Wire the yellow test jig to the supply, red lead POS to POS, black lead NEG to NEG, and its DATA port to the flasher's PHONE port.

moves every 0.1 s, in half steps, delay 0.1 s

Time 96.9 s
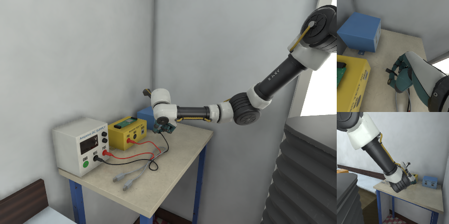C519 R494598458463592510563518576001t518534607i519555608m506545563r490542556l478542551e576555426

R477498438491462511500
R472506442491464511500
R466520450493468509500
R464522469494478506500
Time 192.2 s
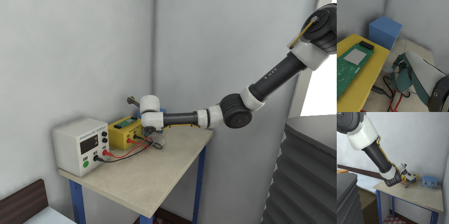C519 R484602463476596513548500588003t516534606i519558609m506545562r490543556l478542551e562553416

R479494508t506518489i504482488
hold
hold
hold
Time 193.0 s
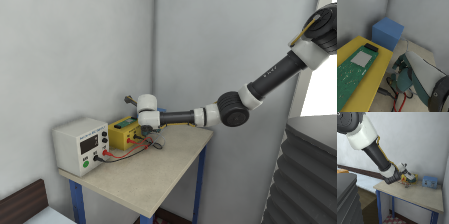C519 R482602464476596513547499588003t513534606i518559609m506545562r490543556l478542551e559551415

R486492507
hold
hold
R494494502t504510495i502490494
R502496498t500499500i500499500
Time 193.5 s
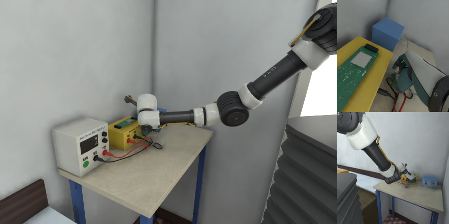C519 R482602464476596513547499588003t512534606i518559609m506545562r490543556l478542551e560551416

Rt500498500i500502500
R504494498t500495501i500504500
R510484493t501489500i499512499m500499503r500499502l500499501
R523472486t503489500i499511499m500499506r500498506l501497503
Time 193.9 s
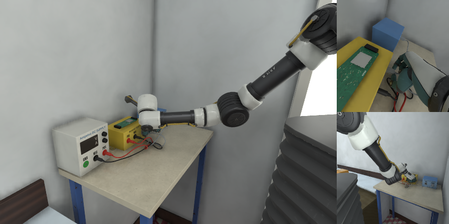C519 R482602464475596514547500588008t512531607i518562609m506545562r490543556l478542551e561552416

R539460479498496500500t504495500i499507499r500499504l501498505
R552452474496492500500i500501499m500500506r500499503
R566448469494484498500t502502500m500500506r500499505l500500502
R576448464492476499500i500499500l500501503
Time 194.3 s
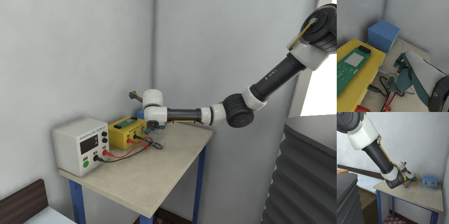C519 R489594460475596511544501590019t516523607i517570608m506544570r490541561l479539555e573555424

R579450460492472499500m500499503r500500504
R575454460492474499500l500500503
R560464467492480499500r500500501
R542474477494484498500m500500501
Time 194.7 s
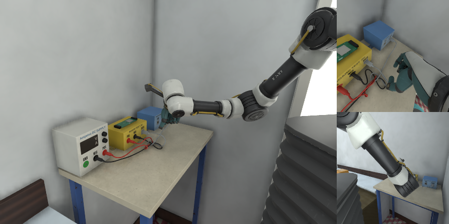C519 R503586453474596503529505596017t516524606i517570608m506543574r490540565l479540559e589550439

R523486486
hold
hold
R498496498
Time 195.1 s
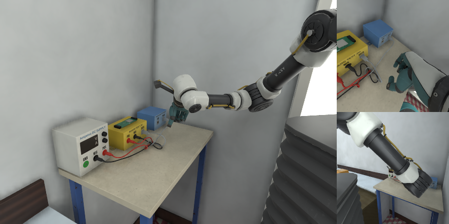C519 R508584450474597499524507597017t516524606i517570608m506543574r490540566l478539559e592547443

hold
hold
hold
R498498498
hold
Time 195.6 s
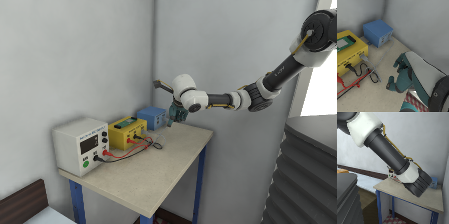C519 R507583450474597499524507597017t516524606i517570608m506543575r490540566l478539559e592547443

hold
hold
hold
hold
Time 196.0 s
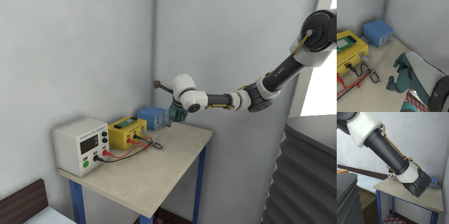C519 R507584450474597499524507597017t516524606i517570608m506543575r490540566l478539559e592547443

hold
hold
hold
hold
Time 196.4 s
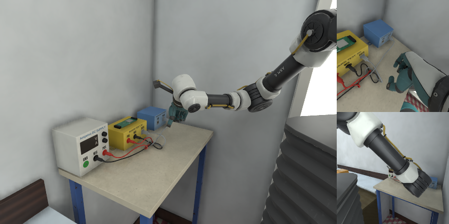C519 R507584450474597499524507597017t516524606i517570608m506543575r490540566l478539559e592547443

done
